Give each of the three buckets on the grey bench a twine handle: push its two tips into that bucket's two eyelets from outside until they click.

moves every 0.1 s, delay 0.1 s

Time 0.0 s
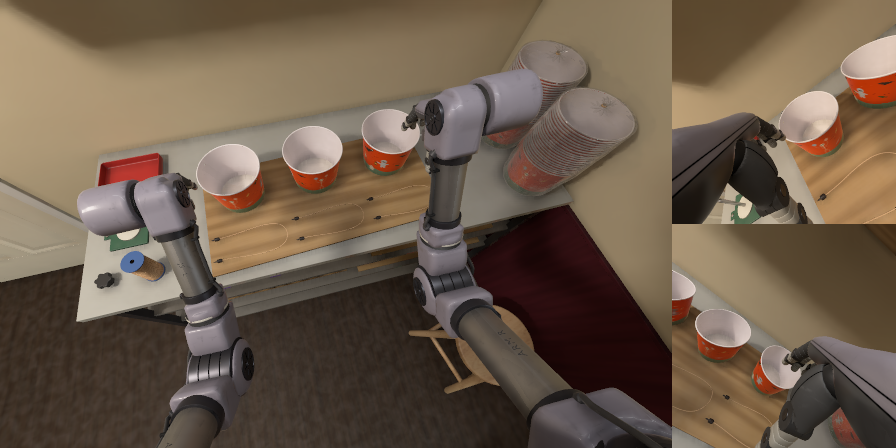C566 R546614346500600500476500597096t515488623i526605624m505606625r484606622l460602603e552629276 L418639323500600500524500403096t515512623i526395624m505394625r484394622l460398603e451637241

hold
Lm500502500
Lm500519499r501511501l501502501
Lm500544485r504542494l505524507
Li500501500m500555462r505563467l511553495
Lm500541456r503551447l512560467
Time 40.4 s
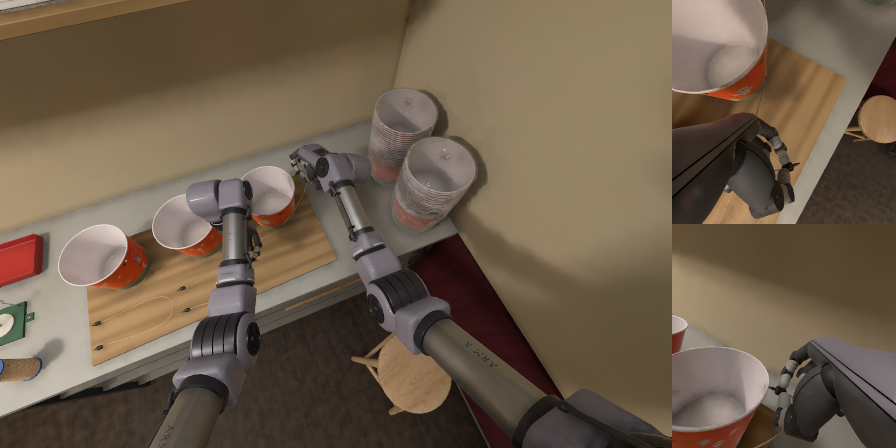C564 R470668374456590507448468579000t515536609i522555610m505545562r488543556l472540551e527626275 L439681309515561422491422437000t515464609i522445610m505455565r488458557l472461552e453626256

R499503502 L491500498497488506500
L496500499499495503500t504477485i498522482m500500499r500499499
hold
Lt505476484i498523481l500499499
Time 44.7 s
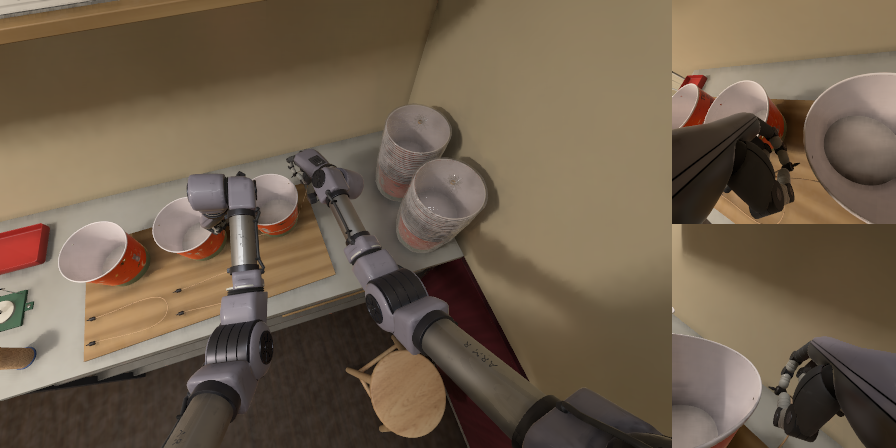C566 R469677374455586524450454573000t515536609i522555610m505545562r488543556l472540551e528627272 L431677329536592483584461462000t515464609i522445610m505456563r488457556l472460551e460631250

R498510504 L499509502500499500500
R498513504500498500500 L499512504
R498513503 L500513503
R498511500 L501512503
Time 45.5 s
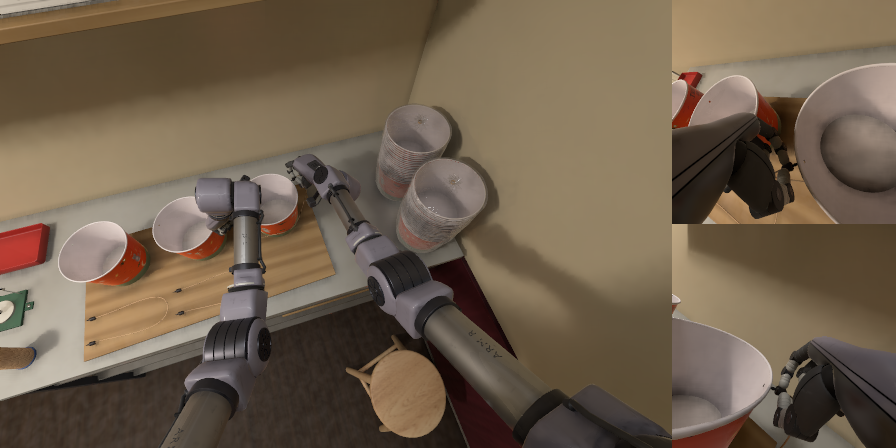C566 R466684375455586523448454572000t515536609i522555610m505545562r488543556l472540551e528622278 L432684331536592484584460463000t515464609i522445610m505456563r488457556l472460551e459630251

R496500496 L503500503
L502500502
hold
L501500501
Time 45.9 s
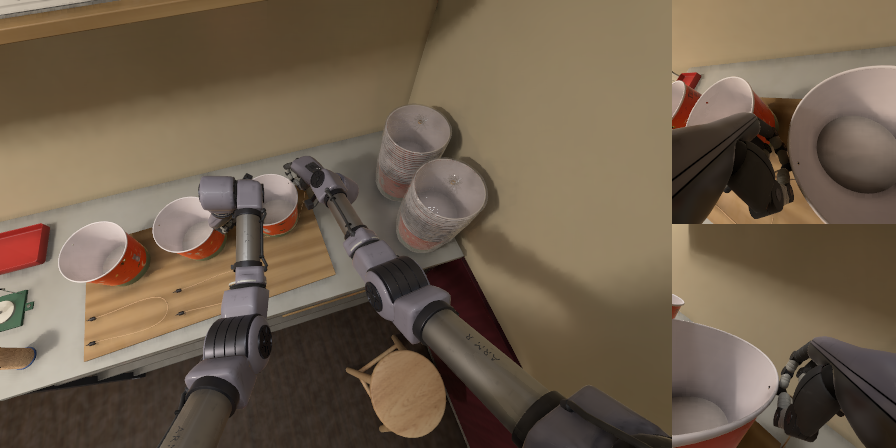C566 R465684374455586523448454572000t515536609i522555610m505545562r488543556l472540551e527623276 L433684333536592484584461463000t515463608i522445610m505456563r488457556l472460551e459629252

hold
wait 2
R499500498500501500500 L501500501
R498500497500502500500 L502500502t505476485i498524480m500499499
R496501494500504500500 L504500504
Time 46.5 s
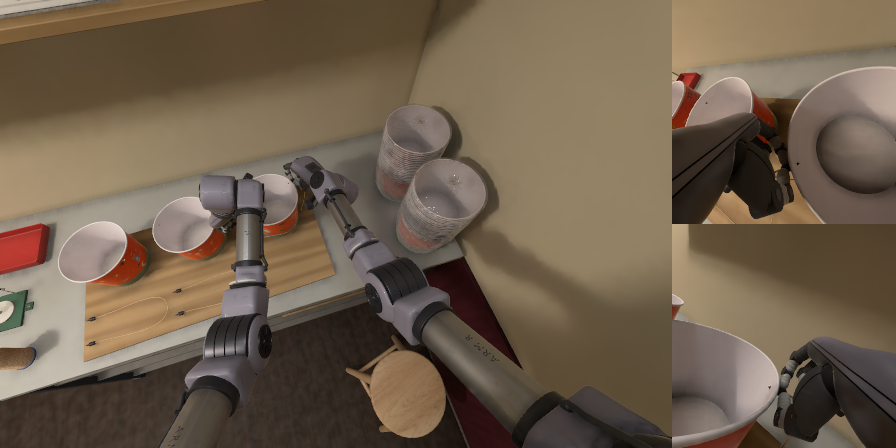C566 R465684373455586523449454573000t515536609i522555610m505545562r488543556l472540551e527623276 L434684333536592484584461463000t514463608i522445610m505455563r488457556l472460551e459629253

R495501494500505500500 L505500506
R494501493500505500500 L505500505
R495500494 L504500504500499500500
R497501496500502500500 L503500503
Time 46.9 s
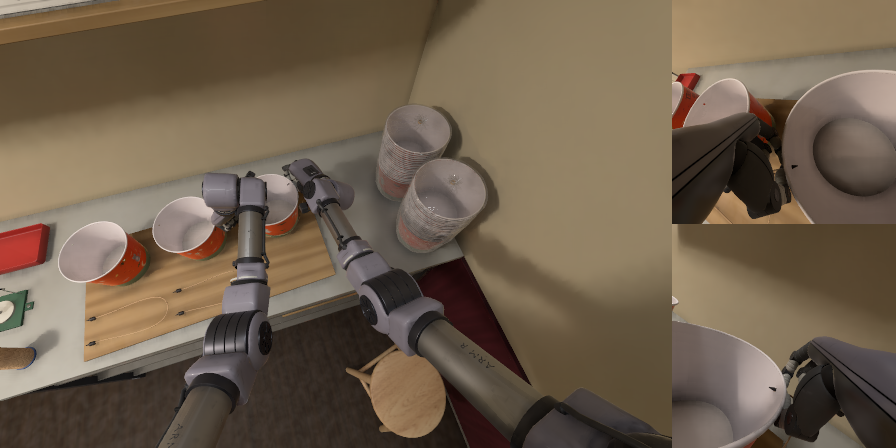C566 R464684372457586526454454576000t514536608i522555610m505545562r488543556l472540551e525626271 L435684334536592484584461463000t512462608i521446610m505455563r488457556l472460551e459628254

L503499503500500500500
Lt509478486
hold
hold
L503499502500499500500
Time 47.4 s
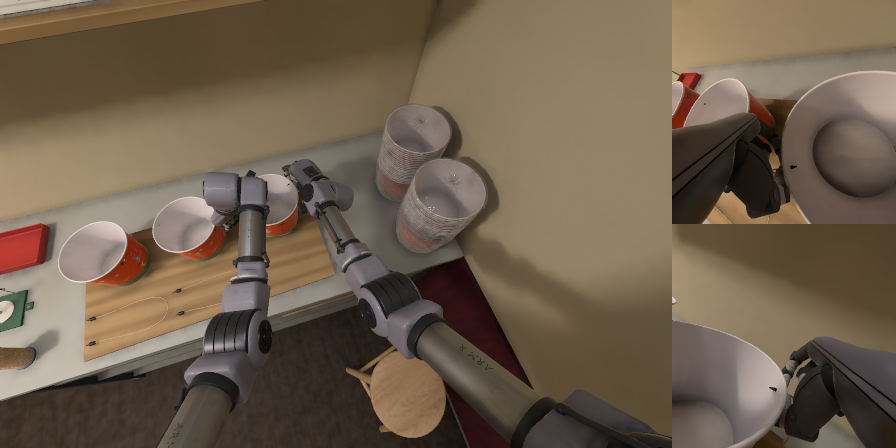C566 R464684372457586527455454576000t514536608i522555610m505545562r488543556l472540551e524627270 L435684335536592484585461464000t511462608i521446610m505455563r488457556l472460551e459627254

R496501497 L503499502500498500500
L504499502500498500500
R496501496 L504500502500498500500
Lt511478486i499523479
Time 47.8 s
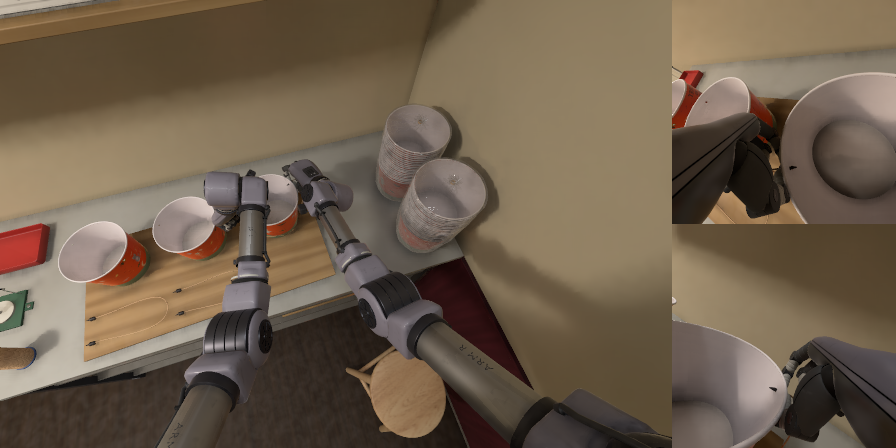C566 R464684372457586527455454576000t514536608i522555610m505545562r488543556l472540551e524627270 L435684335536592484586461467000t511462608i521446610m505455563r488457556l472460551e460627255

Ri498476476 L503499502
R496501497
hold
hold
R497501498 L502499501
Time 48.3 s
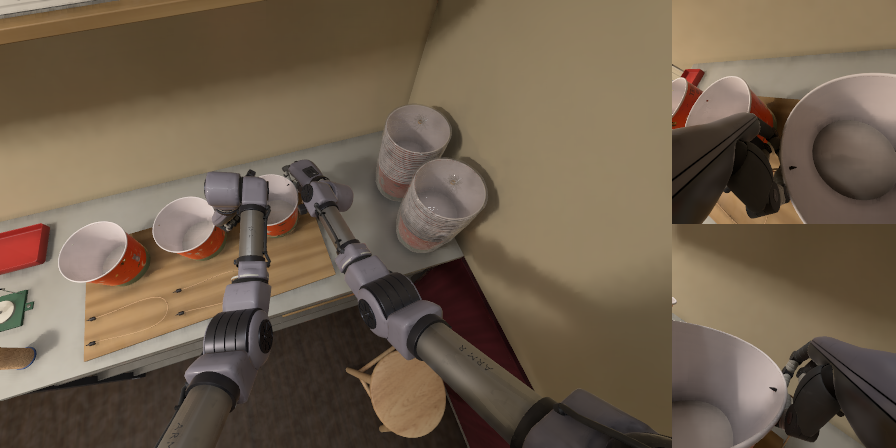C566 R464684371457586527455454576000t514536608i522555610m505545562r488543556l472540551e524627270 L435684335536592485586461467000t511462608i521446610m505455563r488457556l472460551e460627255

R498501499 L501499500
R500501501 L500499499
R501501501 L499500498
L499500498500500500500
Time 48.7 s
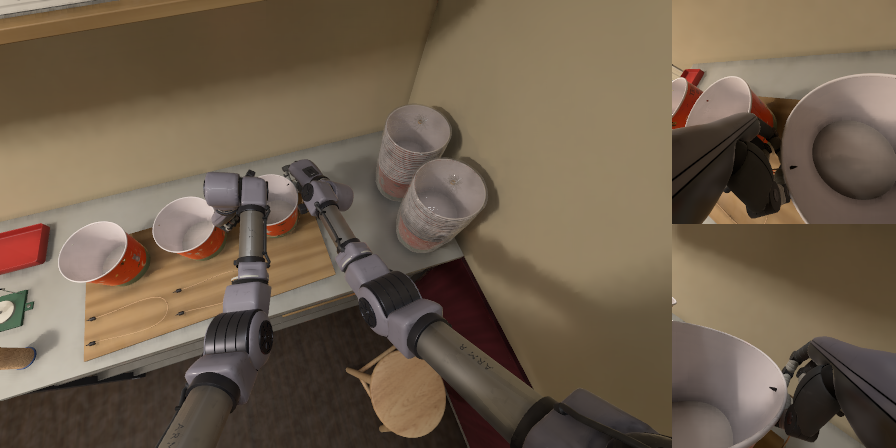C566 R464684372457586527455454576000t514536608i522554610m505545562r488543556l472540551e524627270 L435684334536592485586461467000t511462608i521446610m505455563r488457556l472460551e460627254

hold
R501500501
hold
hold
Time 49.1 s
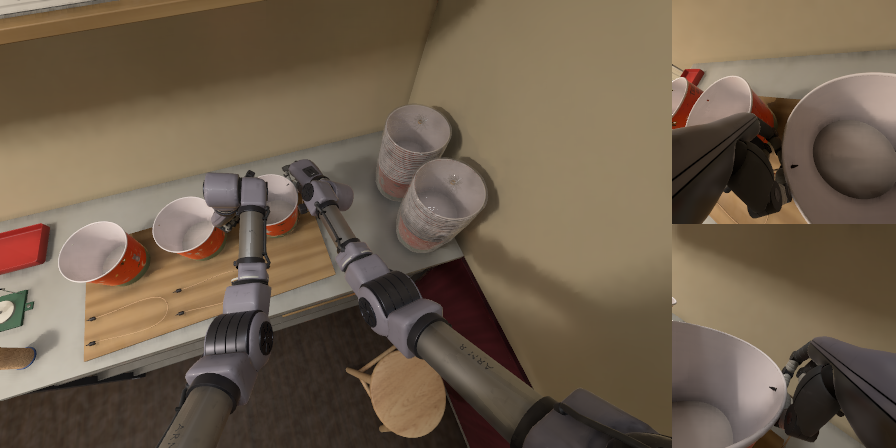C566 R464684372457586527455454576000t515536608i522554610m505545562r488543556l472540551e524627270 L435684334536592485586461467000t513462608i521446610m505455563r488457556l472460551e460628254

hold
hold
hold
Lt510477485
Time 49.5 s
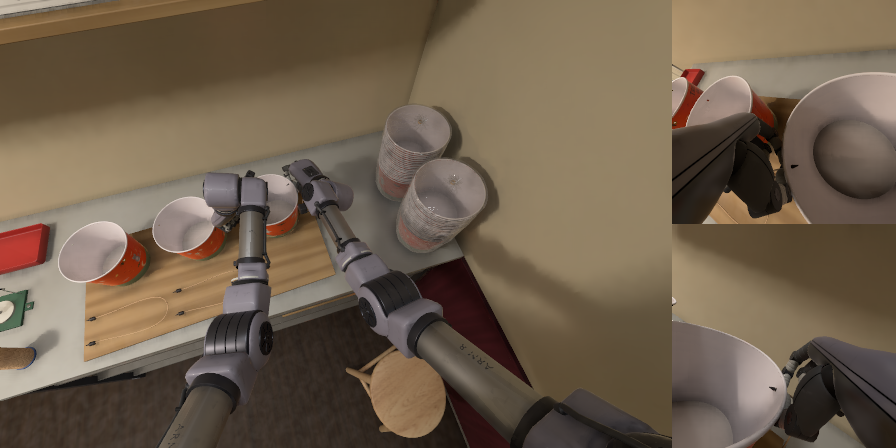C566 R464684372457586527455454576000t515536608i522554610m505545562r488543556l472540551e524627270 L435684334536592485586461467000t513463608i521447609m505455563r488457556l472460551e460628254

hold
Rt507522489
hold
hold
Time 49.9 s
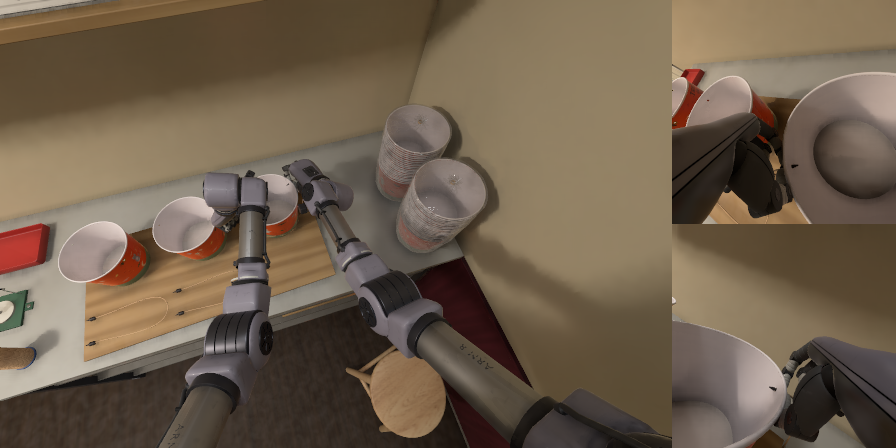C566 R464684372457586527455454576000t515536609i522554610m505545562r488543556l472540551e524627270 L435684334536592485586461467000t513463608i521447609m505455563r488457556l472460551e460628254

hold
hold
R500501500t505520491i498479482 L500501500t509480488i499520484
R499501499t502509497i499490493 L501501501t504491496i499509494
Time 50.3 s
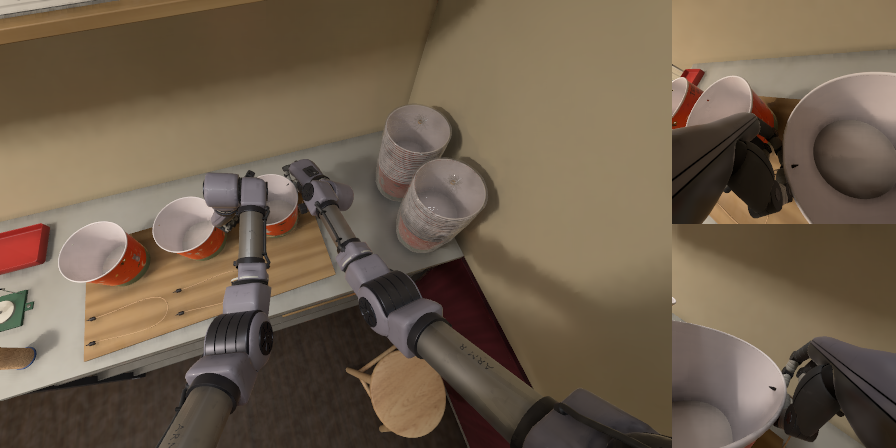C566 R464684372457586527454454576000t515536609i522554610m505545562r488543556l472540551e524627270 L435684334536592485586461467000t513463608i521447609m505455563r488457556l472460551e460628254

Rt500499500i500499500 L501500501t500501500i500501500
Ri500501500 Li500499500
R500501500t500498500 L501500500
R500500500i500501500 L500500499t501500499i500499499
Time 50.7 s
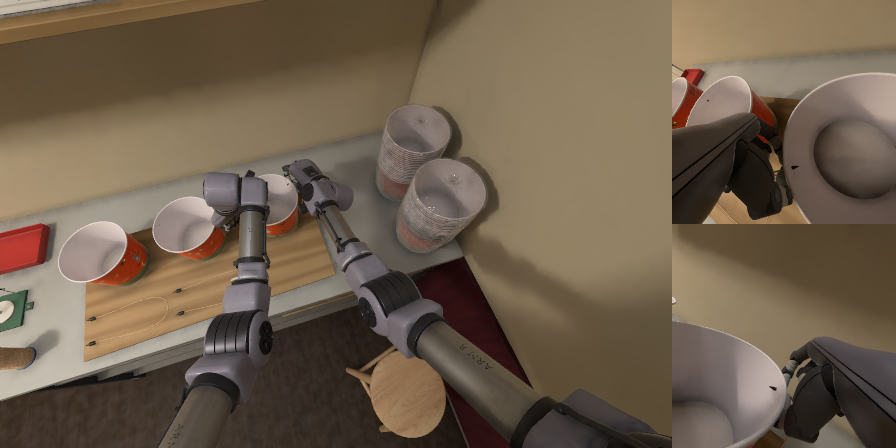C566 R464684372457586527455454576000t515535609i522556610m505545562r488543556l472540551e524627270 L435684334536592485586461467000t513465609i522445610m505455563r488457556l472460551e460627254

R503496502t500497500i500502500 L497496497t501502500i500498500
R505492504t501494500i501508500m500499502r500499502l500499502 L495492495t502506500i501493500m500501502r500501502l500501502
R507485505m500498507r500499505l500499504 L494485496t502507500i501491500m500502506r500501505l500501504
R507481503m500498507r500499505l500499504 L494481497t501504500i500494500m500502507r500503507l500501504
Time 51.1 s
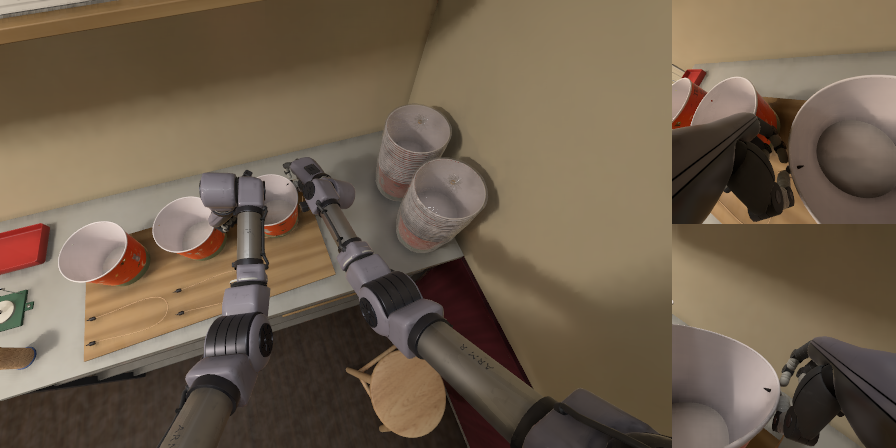C566 R466682373457586527454454576007t515531609i522560610m505545563r488542557l472540552e525627270 L434682333536592485586461467005t514468608i522441610m505455564r488458557l472460552e460628253

R505483501t500499500m500499507r500499505l500499505 L495482499t501501500m500501507r500502506l500501505
R502489499t500501500m500500505r500499505l500499504 L497489499m500500506r500501505l500501504
Rt500501500m500500504r500499504l500499503 L499494500l500501504
R500498500r500499503l500499502
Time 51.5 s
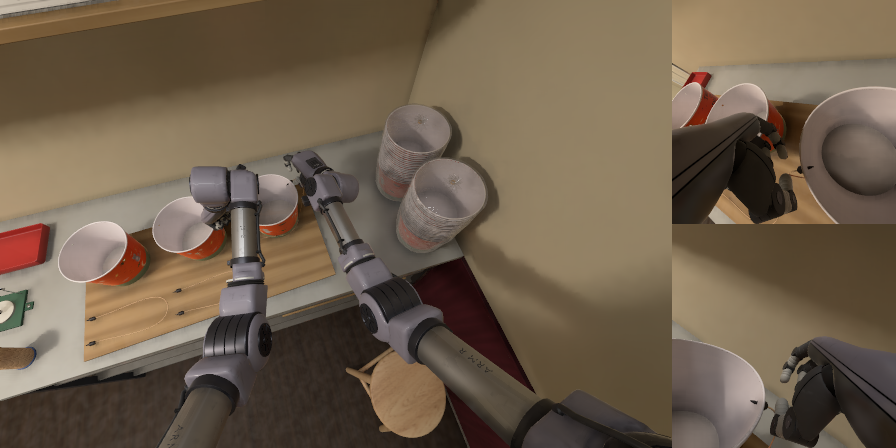C566 R467675373457586527455454576010t516529609i522564610m505543572r489541564l473538558e525629268 L432675332536592485586461467009t515471608i522437610m505457573r489460565l473462558e459628253

R500500500
hold
hold
R502500499499500500500 L501499499499504499500
R505500498497499499500 L501498497499510498500m500500501
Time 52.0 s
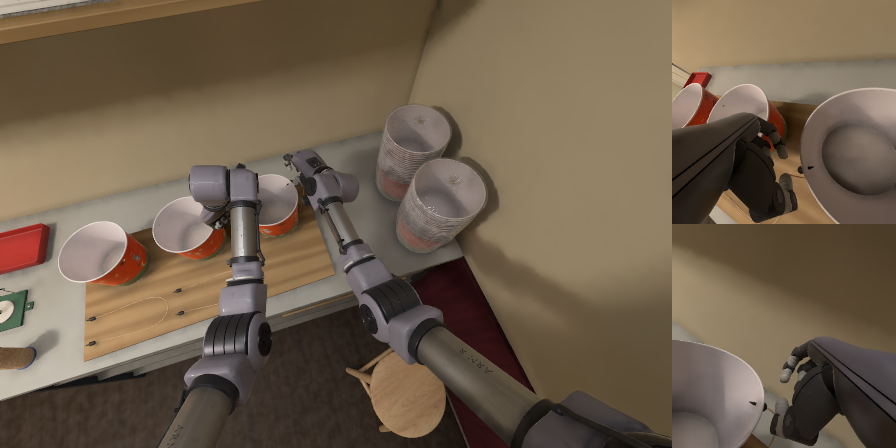C566 R467675373457586527455454576009t516530609i522564610m505543574r489540566l473537559e525629268 L432675332536592485586461467009t515471608i522437610m505457574r489460566l473462559e459628253

R509499497493499498500 L502496495499519497500
R513499496491499497500 L503495492498527497500
R516499494489499495500 L503494492498532497500
R518499493488499495500 L504494491498533496500
